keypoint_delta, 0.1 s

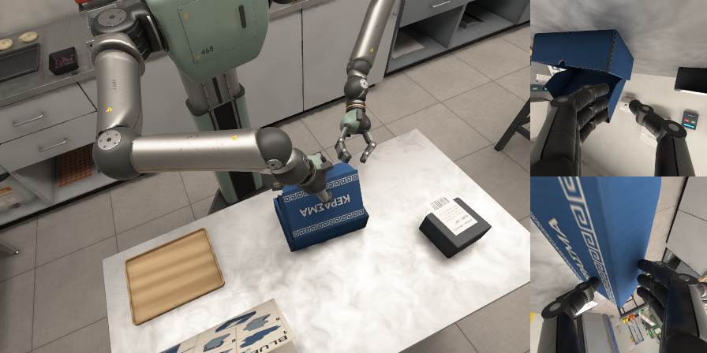R 77 680 485, 35 83 43, -27 -34 90, 54, tips 0 -37 145, 23 35 147, 0 35 147, -23 34 147. L 189 744 609, -13 34 -93, 99 11 -10, 29, tips 0 24 145, 23 -23 147, 0 -23 147, -23 -23 147. Base. Camera 867, -9 80 60, 99 11 0

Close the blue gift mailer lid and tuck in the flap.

R500501500500499500500499500t500500500i500500500m500500500 L530489499480518507473516519t500502500i500499500m500499500r500499500 B500500500
